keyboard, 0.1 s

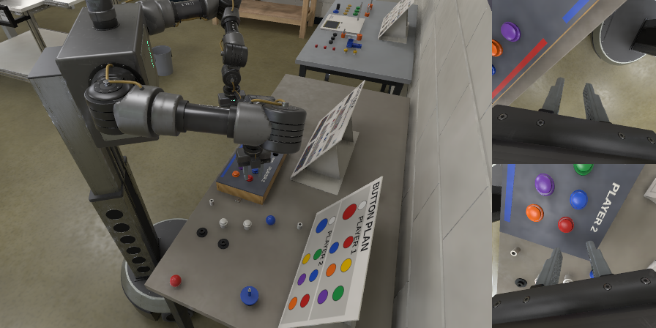R 18 798 747, 0 100 1, 98 -1 20, 40. L -64 791 1078, 0 100 0, -97 0 -23, 32. Base. Camera 907, -1 70 71, 100 1 0

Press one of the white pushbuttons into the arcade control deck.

R> a3 f1 s23 L> x1
